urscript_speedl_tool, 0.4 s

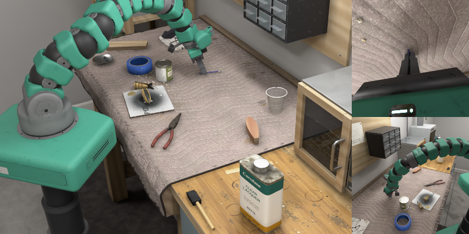R 45 964 1882, 32 95 3, -9 0 100, 3. Camera 980, -4 53 85, 100 7 0

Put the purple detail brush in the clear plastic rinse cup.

speedl(in_tool([-0.086, -0.079, -0.108, -0.25, -0.05, 0.65]), a=5)
rq_move(246)
